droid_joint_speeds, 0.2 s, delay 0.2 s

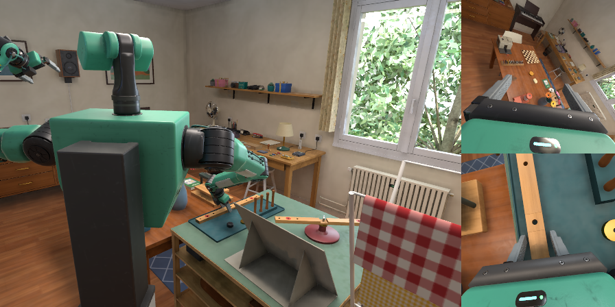R joints 63 24 -98 62 -136 64 103, 725 -259 23, 34 -34 -88, -72 -70 -1, 50. L joints 17 86 39 117 -96 84 52, 467 516 746, 90 0 -44, 19 -89 41, 110. Torso joints 800. Base. Camera -722 -315 786, 96 3 -29, 4 -100 3

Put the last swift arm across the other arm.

[0.00, 0.00, 0.00, -0.01, 0.01, 0.00, -0.01, 1.00, 0.00, 0.00, 0.00, 0.00, 0.00, 0.00, 0.00, 0.00, 0.000, 0.000, 0.000, 0.00]
